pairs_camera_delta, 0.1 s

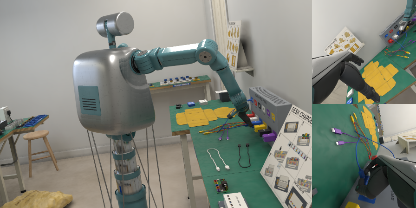R 487 112 1890, 60 78 19, -7 -18 98, 7, tips 20 31 107, 18 61 108, 7 45 62. L -36 -208 2325, 40 90 18, -92 39 9, 96, tips 15 12 123, 21 -106 124, 4 -106 125. Base. Camera 1424, -15 -97 -20

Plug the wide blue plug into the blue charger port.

R: position x=+0 y=+0 z=+0 grip=+4 thumb thumb_x=+0 thumb_y=-3 thumb_z=+0 index index_x=+0 index_y=+2 index_z=+0 middle middle_x=+0 middle_y=+0 middle_z=+0 | L: position x=+0 y=+0 z=+0 | base forward=+0 left=+0 turn_left=+0.0
